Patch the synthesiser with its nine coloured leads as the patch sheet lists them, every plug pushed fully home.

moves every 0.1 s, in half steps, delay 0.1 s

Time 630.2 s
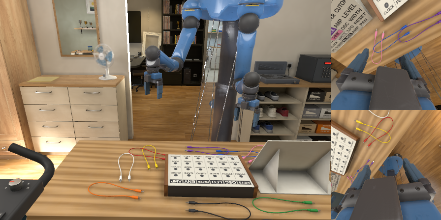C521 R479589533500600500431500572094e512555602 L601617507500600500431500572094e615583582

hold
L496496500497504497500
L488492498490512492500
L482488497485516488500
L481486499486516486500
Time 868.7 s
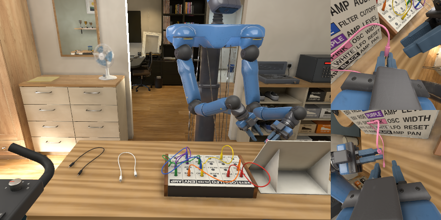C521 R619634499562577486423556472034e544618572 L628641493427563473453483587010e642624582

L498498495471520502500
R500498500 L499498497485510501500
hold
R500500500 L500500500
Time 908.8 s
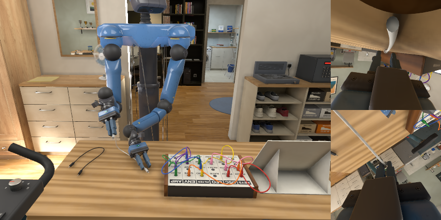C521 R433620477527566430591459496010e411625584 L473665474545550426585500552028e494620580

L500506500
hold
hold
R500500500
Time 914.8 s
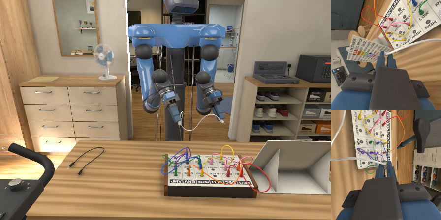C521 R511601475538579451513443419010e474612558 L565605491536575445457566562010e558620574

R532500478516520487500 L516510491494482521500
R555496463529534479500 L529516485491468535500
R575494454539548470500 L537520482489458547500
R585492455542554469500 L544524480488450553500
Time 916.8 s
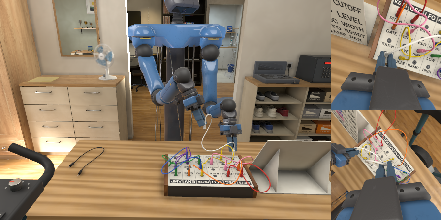C521 R537600462540586467449491414010e488593542 L581645482506587451401500487010e570624584

hold
L501504498
L499508497
L498508499
L500508500
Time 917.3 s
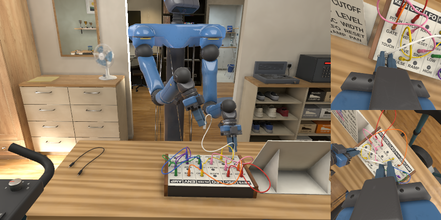C521 R537600462540586467449491414010e488593542 L581646482506587451401500487010e570624584

L500508500
L500508500
L499510502
L499510502
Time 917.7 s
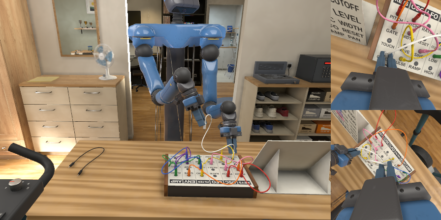C521 R537600462540586467449491414010e488593542 L581648481506587451401500487010e570624585

hold
hold
L500508500
L500514500
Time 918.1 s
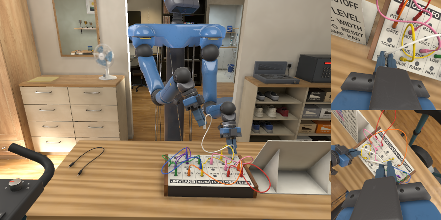C521 R537599462540586467449491414010e488593542 L581648482507587451401500487010e570625586

L499520502
L499522504
L499528504
L500532504
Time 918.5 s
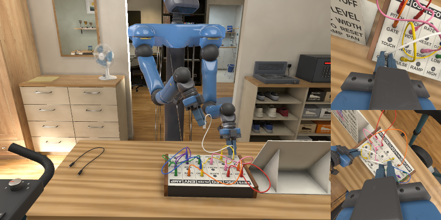C521 R537599462540586467449491414010e488593543 L581650482507586449401500487010e570625587

L500528506
L500532506
hold
hold
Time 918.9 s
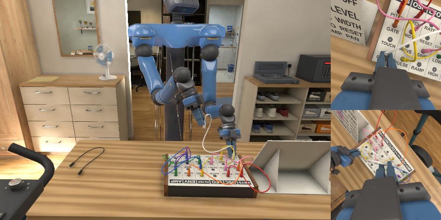C521 R537599462540586467449491414010e488593543 L581651482507585448401500487010e570625588

L499516502
L500504500510500502511
L498500499
hold
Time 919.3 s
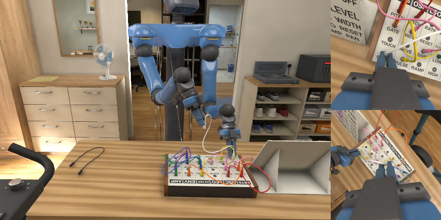C521 R537600462540586467449491414010e488593543 L581651482507586450401500486010e570625587

hold
R499498502 L500500500
L500498500500500500500
R503502499500502500500 L500496500
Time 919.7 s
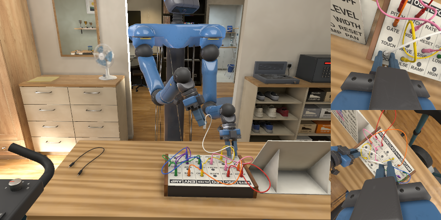C521 R537599462540586467449491414010e488593542 L581651482507587451401500487021e570625586

R511518498501504498500 L500480506
R522540493503506497500 L499458515500500500507
R538570489508508497500 L496428528
R550594487508512495500 L493408540501504498500
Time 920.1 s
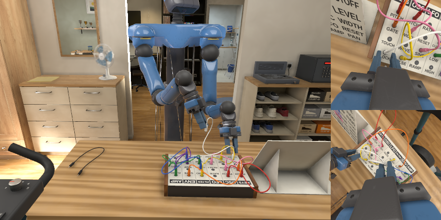C521 R540604461540586467447493416010e489594543 L581646483507587451401500486028e570625586

R547610488508512497500 L496418545499524485500
R540618492506510496500 L497440542496546471500
R523614496503506497500 L499464532495562462500
R506600500 L500482522495568457500
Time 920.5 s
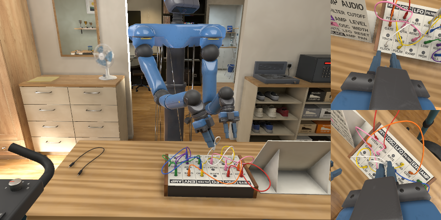C521 R550627458540587470440500420010e492594545 L580629492507585448401511504028e570625588

R499572502 L501492515496566456500
R497544503 L501494513496560456500
R497522501 L501496509496546466500
L502498507496532477500
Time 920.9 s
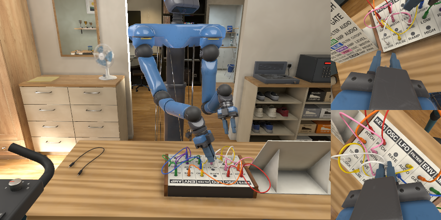C521 R551644458540587470440500420010e491597547 L580626496507581442423542549028e569627594

L500498504498516489500
hold
hold
hold
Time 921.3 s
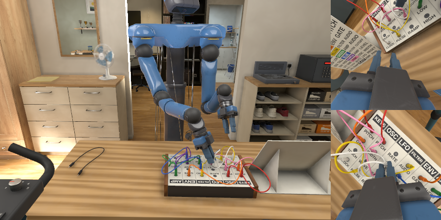C521 R550645458540587470440500420010e491597547 L580626497507579439436550558028e569627597

R501504503
R501512503499502502500
R499514502
R499512502500500500500
R500512500
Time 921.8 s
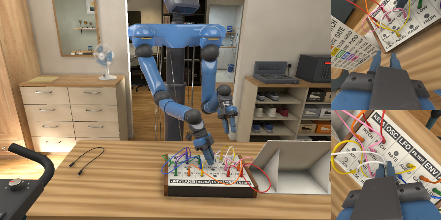C521 R551647459539587469439500421010e491597548 L580626497507579439436550558028e569627597

R500510500
R500506500
hold
hold
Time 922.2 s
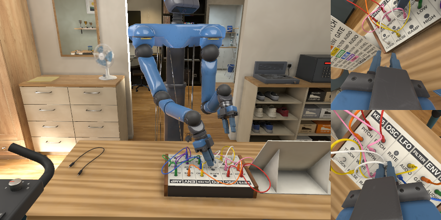C521 R551648459540587469439500421010e491597548 L580626497507579439436550558028e569627597

R499512502
R499520502
R499528504
R498532506 L501500498
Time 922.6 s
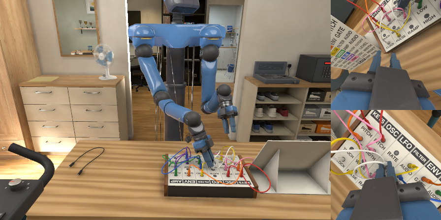C521 R551650459540586469439500421010e491597548 L580626497507579439436550558028e569627597

R495542507
R495548507
R495548509 L501502496
R495550509
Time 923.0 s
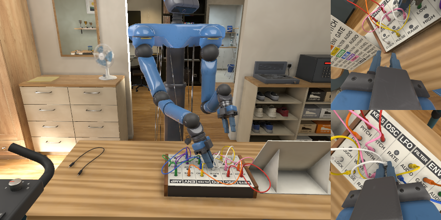C521 R550651459542585467439499421010e490598549 L580626497507579439436550558028e569627597

hold
R494550511
hold
hold
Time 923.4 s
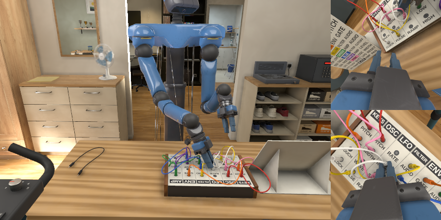C521 R550651459542584466439499421010e490599549 L580626498507579439436551558028e569627597

R498526506
R499506502510500508511
R500500500
hold
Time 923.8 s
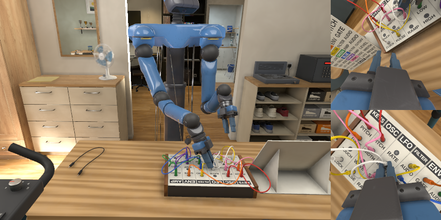C521 R550651459541585468439499421010e490598549 L580626497507579439436550558028e569627597

hold
R501492503
R497478503
R488458504
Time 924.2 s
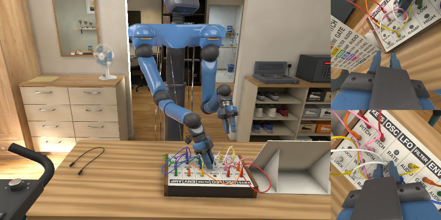C521 R551651459539587469439500421021e491597548 L580626497507579439436550558028e569627597

R476430512501500498500
R465406523
R457398535
R455406540
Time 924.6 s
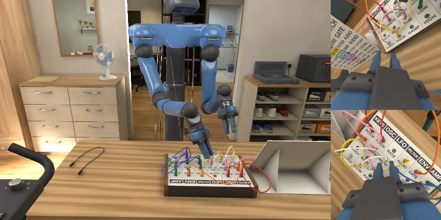C521 R546636461540586469439500421021e488601550 L580626497507579439436550558028e569627597

R462430537
R475456527501500503500
R489478513
hold
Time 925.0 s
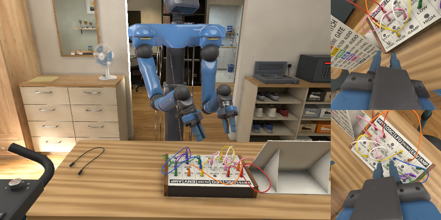C521 R538620469540586469439500421021e485604553 L580626497507579439436550558028e569627597

hold
hold
R497500501
B500498500
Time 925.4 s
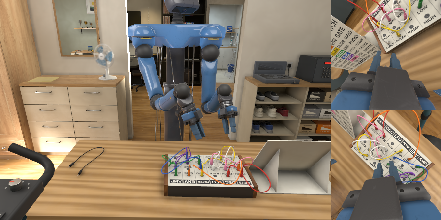C521 R538619469539587469439500421021e485604552 L580626497507579439436550558028e569627597

B500492500
B500483500
B500473500
B500464500
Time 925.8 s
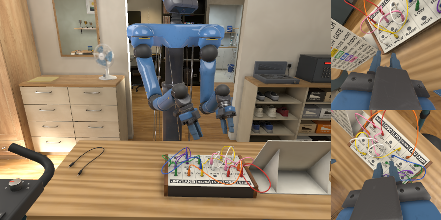C521 R533620469539587469439500421021e482604553 L576627497507579439436550558028e566627597

B501456500
B501450499
B500445499
B500441500
